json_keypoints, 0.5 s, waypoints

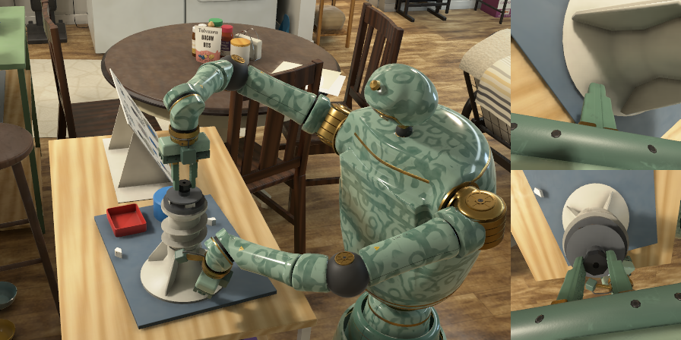R 543 -254 290, 0 0 -100, -98 19 0, 29. L 540 -155 38, 0 -45 -90, -74 -61 30, 0. Base. Camera 1144 952 1126, -48 -72 -51, -85 53 5
{"right": {"points": [543.0, -254.0, 410.4, 567.0, -258.6, 290.4, 518.8, -249.1, 290.4]}, "left": {"points": [540.1, -101.1, 144.9, 533.0, -160.7, 40.5, 547.7, -148.5, 34.5]}, "base": [0.0, 0.0, 0.000]}

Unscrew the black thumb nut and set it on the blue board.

{"right": {"points": [543.7, -253.9, 409.7, 556.8, -235.1, 289.7, 530.2, -272.7, 289.7]}, "left": {"points": [540.2, -101.8, 139.5, 532.8, -161.1, 35.0, 547.5, -148.9, 29.0]}, "base": [0.1, 0.0, 0.000]}
